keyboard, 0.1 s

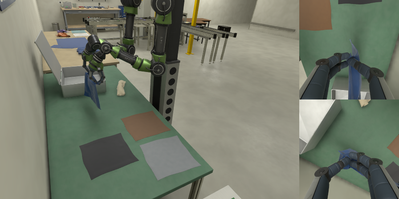R -416 538 1269, 0 100 0, 93 0 -38, 0, tips 0 -5 141, 12 8 145, -12 7 145. L -317 538 1103, 0 100 0, -93 0 -37, 0, tips 0 5 141, 12 -7 144, -12 -8 145. Base. Camera 817, 2 51 86, 100 -4 0

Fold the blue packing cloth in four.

-
